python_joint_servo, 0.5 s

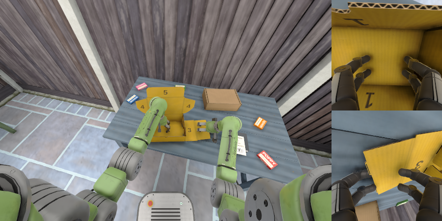R joints 19 -13 38 76 53 -100 -75, 533 -256 796, 40 26 -88, -2 96 28, 47, tips 18 -32 131, 18 31 131, -18 31 131, -18 -31 131. L joints -19 3 53 38 38 -115 -31, 530 37 798, 1 0 -100, -3 100 -1, 75, tips 19 46 147, 18 -45 147, -18 -46 147, -18 46 147. Torso joints 706. Base. Head 0 52. Camera 103 -1 1546, 62 0 -79, 0 -100 0
right.servo_j([0.338, -0.223, 0.667, 1.323, 0.933, -1.750, -1.307])
right.gripper.move(0.047)
right.move_thumb(0.018, -0.032, 0.131)
right.move_index(0.018, 0.031, 0.131)
right.move_middle(-0.018, 0.031, 0.131)
right.move_ring(-0.018, -0.031, 0.131)
left.servo_j([-0.340, 0.054, 0.932, 0.660, 0.664, -2.001, -0.542])
left.gripper.move(0.075)
left.move_thumb(0.019, 0.046, 0.147)
left.move_index(0.018, -0.045, 0.147)
left.move_middle(-0.018, -0.046, 0.147)
left.move_ring(-0.018, 0.046, 0.147)
torso.move(0.706)
base.move(0.000, 0.000, 0.000)
head.move(-0.001, 0.908)

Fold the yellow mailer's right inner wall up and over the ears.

right.servo_j([0.296, -0.173, 0.732, 1.224, 0.935, -1.860, -0.971])
right.move_ring(-0.018, -0.027, 0.129)
left.servo_j([-0.345, 0.062, 0.897, 0.650, 0.642, -1.969, -0.551])
left.gripper.move(0.084)
left.move_thumb(0.018, 0.046, 0.147)
left.move_index(0.018, -0.054, 0.148)
left.move_ring(-0.018, 0.042, 0.147)
torso.move(0.705)
